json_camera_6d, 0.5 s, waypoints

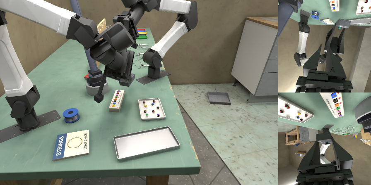R -54 -47 671, 36 15 92, -91 -16 38, 39. L -71 -170 705, -41 80 -44, 88 22 -42, 20. Camera 1241, -1 -86 -52
{"right": {"position": [-0.054, -0.047, 0.671], "rotation": [-0.203, 0.976, -0.077, -0.912, -0.160, 0.378], "gripper": 0.039}, "left": {"position": [-0.071, -0.170, 0.705], "rotation": [0.240, 0.556, 0.796, 0.882, 0.217, -0.418], "gripper": 0.020}}

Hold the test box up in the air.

{"right": {"position": [-0.058, -0.048, 0.664], "rotation": [-0.212, 0.975, -0.060, -0.900, -0.172, 0.400], "gripper": 0.029}, "left": {"position": [-0.082, -0.142, 0.700], "rotation": [0.272, 0.547, 0.792, 0.876, 0.200, -0.439], "gripper": 0.020}}
